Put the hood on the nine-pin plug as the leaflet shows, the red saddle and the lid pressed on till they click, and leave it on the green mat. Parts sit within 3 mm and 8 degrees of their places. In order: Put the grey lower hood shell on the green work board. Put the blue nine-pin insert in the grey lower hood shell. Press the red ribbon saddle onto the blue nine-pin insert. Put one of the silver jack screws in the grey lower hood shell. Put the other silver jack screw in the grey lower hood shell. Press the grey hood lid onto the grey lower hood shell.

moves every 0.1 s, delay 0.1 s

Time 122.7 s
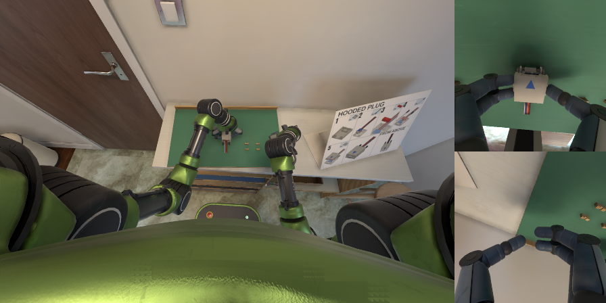C567 R560678349504584555411528463012t500485629i512514630m488514631e557654228 L497694353495600500600505499042t500530629i512471631m488470631e452652273

L501505499
L500504498
L499502499
L499501500
L499501500
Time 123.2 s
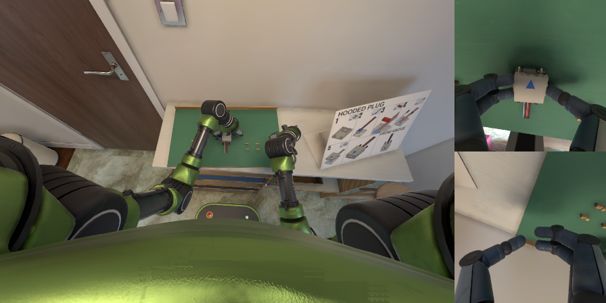C567 R560678349503584555411528463012t500485629i512514630m488514631e557654228 L497696352490600500600510499042t500530629i512471631m488470631e453652274

hold
L499500499
L498500499t500490497i500510496m500510496
L498500499500500499500
L498501499500500496500
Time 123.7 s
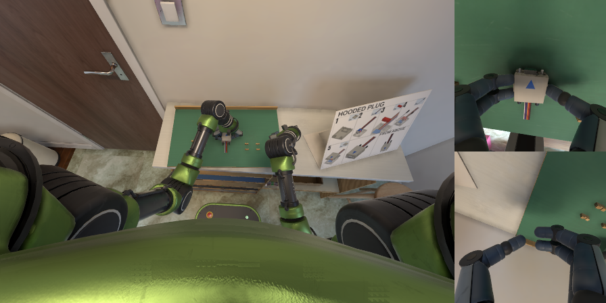C567 R560678349503584555411528463012t500485629i512514630m488514631e557654228 L497697353491600500600509499042t500530629i512471630m488471630e453652274

L499501499500500494500
L499501499500500493500
L500501499500500494500
hold
hold
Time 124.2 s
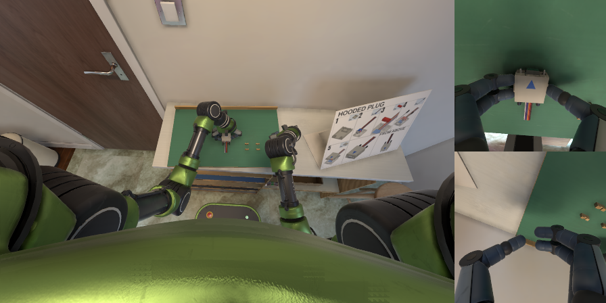C567 R560678349503584555411528463012t500485629i512514630m488514631e557654228 L497697353499600499600501499042t500530629i512471630m488471630e451652272

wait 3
L499500499
hold
hold
L499502499
L500505499
L500506499
